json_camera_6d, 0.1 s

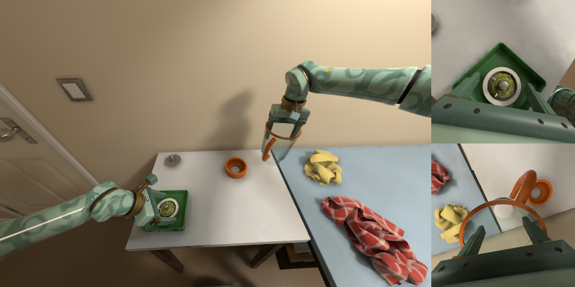R 243 -27 544, 0 74 67, -99 -7 8, 80. L -175 230 517, 45 43 79, 54 57 -62, 96. Base. Camera 550, 0 -74 -67
{"right": {"position": [0.243, -0.027, 0.544], "rotation": [-0.108, 0.667, -0.737, -0.994, -0.072, 0.080], "gripper": 0.080}, "left": {"position": [-0.175, 0.230, 0.517], "rotation": [0.711, -0.703, -0.027, 0.540, 0.570, -0.619], "gripper": 0.096}, "base": [0.000, 0.000, 0.000]}

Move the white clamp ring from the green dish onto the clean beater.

{"right": {"position": [0.243, -0.028, 0.543], "rotation": [-0.108, 0.666, -0.738, -0.994, -0.073, 0.080], "gripper": 0.110}, "left": {"position": [-0.175, 0.229, 0.517], "rotation": [0.711, -0.703, -0.024, 0.540, 0.567, -0.622], "gripper": 0.056}, "base": [0.000, 0.000, 0.000]}
